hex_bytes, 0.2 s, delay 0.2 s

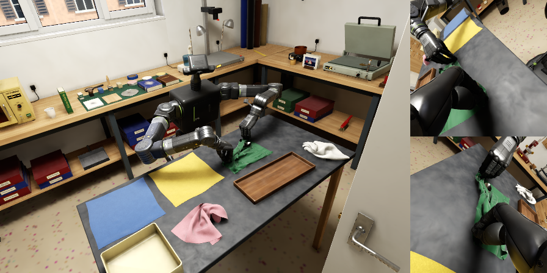R 34 799 1016, -1 100 0, 81 1 59, 0, tips 14 46 124, 22 50 126, 4 45 124, -13 47 122, -28 48 110. L 175 793 1208, -1 100 0, 80 0 59, 0, tips 12 -48 122, 21 -45 124, 2 -52 126, -12 -47 122, -28 -49 110. Base. Camera 823, -4 54 84, 100 8 0

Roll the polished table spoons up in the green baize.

7ED8017BB800800800FFF7EC72187B8168888417FC85782780081A80080081A8007A77F1789800800800FFF800800800800800800800800800800800800800800800800800800
